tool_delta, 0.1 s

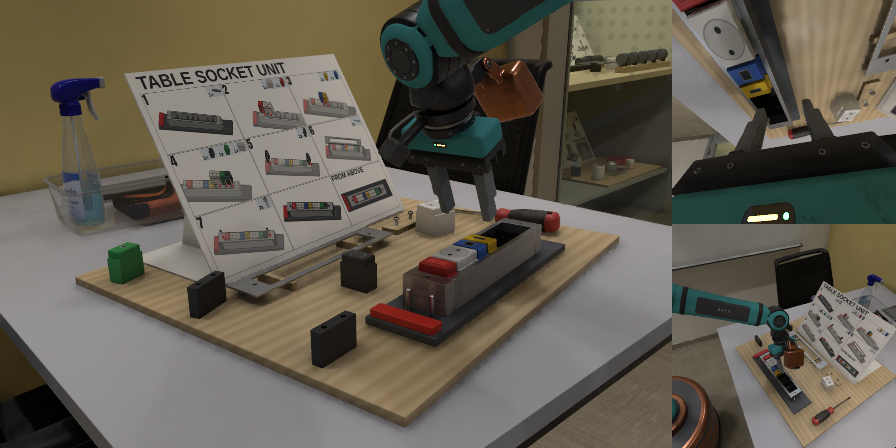R 159 230 783, 27 92 29, -74 0 67, 50. Camera 335, -1 30 95, 100 3 0

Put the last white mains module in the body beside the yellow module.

R467545514503499508497
